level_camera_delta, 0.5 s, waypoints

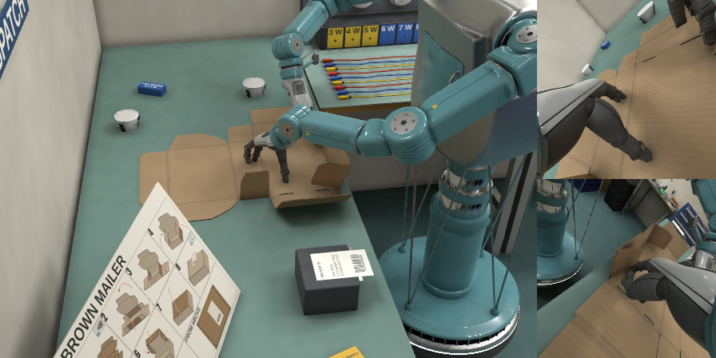R 82 968 1568, -3 100 8, 27 9 -96, 0, tips 33 78 94, 28 110 121, 6 40 64. L -10 979 1377, -2 100 1, 70 3 -72, 96, tips 15 14 122, 21 -106 124, 4 -112 124. Base. Camera 1753, -1 59 81, 100 1 0

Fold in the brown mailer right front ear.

R505500497500494500500t501500501i501501500m500500500 L504513496498500497491t499492501i501500501m502522503
